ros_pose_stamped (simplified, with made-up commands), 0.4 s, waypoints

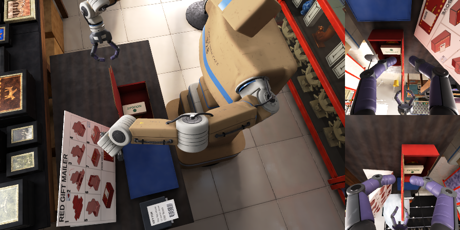R 532 -166 207, -5 47 -88, -100 0 6, 24, tips 0 -20 130, 0 20 130. L 531 191 220, -5 -47 -88, 100 0 -6, 23, tips 0 21 146, 0 -19 146. Base. Camera 445 562 1191, -13 -37 -92, -97 23 4
right_pose: {position: {x: 0.5321, y: -0.1659, z: 0.2071}, orientation: {x: -0.682, y: 0.690, z: 0.190, w: 0.149}}
right_gripper: {position: 0.0242}
right_thumb: {thumb_x: 0.0000, thumb_y: -0.0204, thumb_z: 0.1296}
right_index: {index_x: 0.0000, index_y: 0.0204, index_z: 0.1301}
left_pose: {position: {x: 0.5312, y: 0.1906, z: 0.2197}, orientation: {x: 0.680, y: 0.692, z: -0.191, w: 0.150}}
left_gripper: {position: 0.0234}
left_thumb: {thumb_x: 0.0000, thumb_y: 0.0207, thumb_z: 0.1460}
left_index: {index_x: 0.0000, index_y: -0.0193, index_z: 0.1464}
base: {forward: 0.0000, left: 0.0000, turn_left: 0.000}

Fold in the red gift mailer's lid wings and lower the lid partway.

right_pose: {position: {x: 0.5312, y: -0.1395, z: 0.1727}, orientation: {x: -0.681, y: 0.690, z: 0.194, w: 0.150}}
right_gripper: {position: 0.0146}
right_thumb: {thumb_x: 0.0000, thumb_y: -0.0151, thumb_z: 0.1296}
right_index: {index_x: 0.0000, index_y: 0.0149, index_z: 0.1302}
left_pose: {position: {x: 0.5301, y: 0.1648, z: 0.1860}, orientation: {x: 0.678, y: 0.694, z: -0.191, w: 0.150}}
left_gripper: {position: 0.0117}
left_thumb: {thumb_x: 0.0000, thumb_y: 0.0135, thumb_z: 0.1461}
left_index: {index_x: 0.0000, index_y: -0.0130, index_z: 0.1464}
base: {forward: 0.0000, left: 0.0001, turn_left: 0.000}
